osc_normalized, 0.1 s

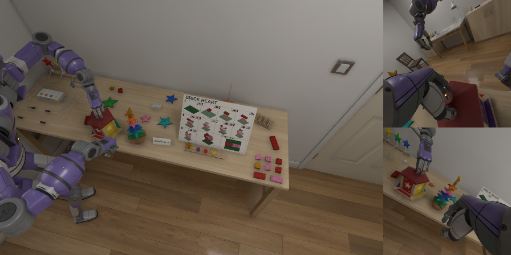R 445 -199 972, 0 -1 -100, 64 77 -1, 12, tips 15 34 124, 24 61 125, 6 60 125, -10 40 66. L 404 131 913, -1 -3 -100, -14 99 -3, 46, tips 15 -16 124, 24 -77 126, 6 -77 125, -10 -41 65. Base. Camera 621 -831 1909, 21 55 -80, 94 -34 2

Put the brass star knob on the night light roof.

[0.000, 0.000, 0.000, 0.000, 0.000, 0.000, 0.73, 0.000, 0.000, 0.000, 0.000, 0.000, 0.000, 0.000, 0.000, 0.000, 0.000, 0.000, 0.000, 0.003, 0.018, 0.119, 0.001, 0.002, 0.027, 0.05, 0.000, 0.000, 0.000, 0.000, 0.000, 0.000, 0.000, 0.000, 0.000, 0.000, 0.000, 0.000, 0.000, 0.000, 0.000]
